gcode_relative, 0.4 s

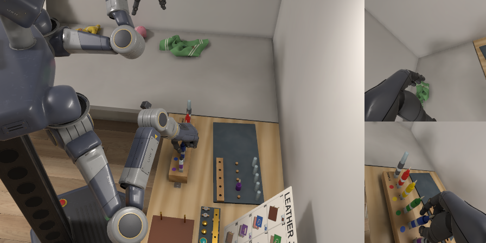R 414 -202 115, 0 0 -100, 99 15 0, 10, tips 10 29 124, 23 63 126, 6 45 70, -10 42 61, -21 41 56. L 478 262 382, 0 0 -100, -100 0 0, 96, tips 15 12 123, 21 -106 124, 4 -106 125, -13 -107 122, -28 -104 102. Base. Camera 97 -908 1041, 28 63 -72, 91 -40 0

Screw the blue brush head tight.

T1 G91 G1 X0.0 Y0.0 Z0.0 A0.0 B0.0 C0.0 S0.0
T1 M100 (thumb) 7.5 13.1 -2.3
T1 M100 (index) -4.2 -13.7 -3.8
